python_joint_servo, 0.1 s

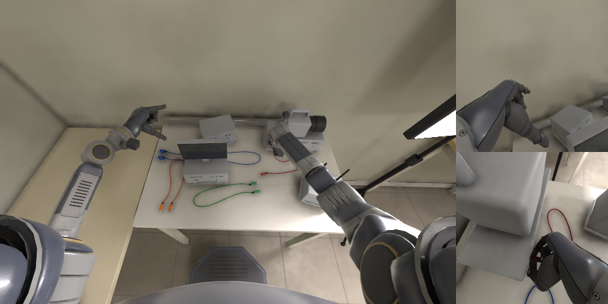R joints 22 42 -57 50 14 -66 139, 629 -219 55, 49 36 -79, -14 -87 -48, 0, tips 16 42 104, 18 63 109, 6 45 63, -10 43 56, -22 42 51. L joints 86 40 -87 98 80 -27 -16, 557 238 300, 50 -50 -71, -82 0 -58, 71, tips 15 12 123, 15 -104 124, 6 -43 75, -10 -40 66, -21 -39 60. Torso joints 778. Base. Head 0 56. Camera 104 1 777, 56 0 -83, 0 -100 0
right.servo_j([0.381, 0.725, -0.996, 0.864, 0.241, -1.152, 2.420])
right.gripper.move(0.000)
right.move_thumb(0.016, 0.042, 0.104)
right.move_index(0.018, 0.063, 0.109)
right.move_middle(0.006, 0.045, 0.063)
right.move_ring(-0.010, 0.043, 0.056)
right.move_little(-0.022, 0.042, 0.051)
left.servo_j([1.506, 0.692, -1.517, 1.718, 1.397, -0.474, -0.277])
left.gripper.move(0.071)
left.move_thumb(0.015, 0.012, 0.123)
left.move_index(0.015, -0.104, 0.124)
left.move_middle(0.006, -0.043, 0.075)
left.move_ring(-0.010, -0.040, 0.066)
left.move_little(-0.021, -0.039, 0.060)
torso.move(0.778)
base.move(0.000, 0.000, 0.000)
head.move(0.002, 0.978)

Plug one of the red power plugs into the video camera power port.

right.servo_j([0.392, 0.714, -0.997, 0.886, 0.232, -1.162, 2.418])
right.move_thumb(0.023, 0.066, 0.085)
right.move_index(0.027, 0.027, 0.077)
left.servo_j([1.511, 0.691, -1.520, 1.722, 1.399, -0.475, -0.280])
left.move_index(0.016, -0.106, 0.124)
left.move_middle(0.006, -0.043, 0.074)
